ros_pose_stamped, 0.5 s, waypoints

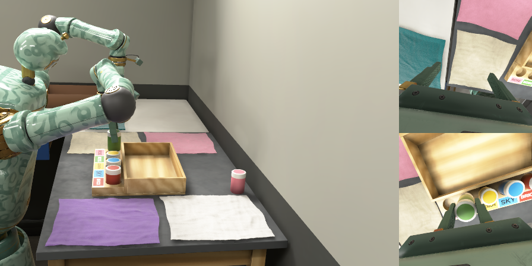R 444 -3 110, 16 -1 -99, -9 -100 -1, 43. L 456 325 170, 0 0 -100, 0 -100 0, 110. Base. Camera 417 -1481 585, 19 94 -29, 98 -18 6
right_pose: {position: {x: 0.4439, y: -0.0029, z: 0.1097}, orientation: {x: -0.996, y: 0.045, z: -0.080, w: 0.001}}
right_gripper: {position: 0.0428}
left_pose: {position: {x: 0.4557, y: 0.3248, z: 0.1698}, orientation: {x: -1.000, y: -0.001, z: 0.000, w: 0.000}}
left_gripper: {position: 0.1100}
base: {forward: 0.0000, left: 0.0000, turn_left: 0.000}

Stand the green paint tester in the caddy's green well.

right_pose: {position: {x: 0.4411, y: -0.0016, z: 0.0865}, orientation: {x: -0.996, y: 0.044, z: -0.078, w: 0.002}}
right_gripper: {position: 0.0371}
left_pose: {position: {x: 0.4560, y: 0.3248, z: 0.1698}, orientation: {x: -1.000, y: -0.001, z: 0.000, w: 0.000}}
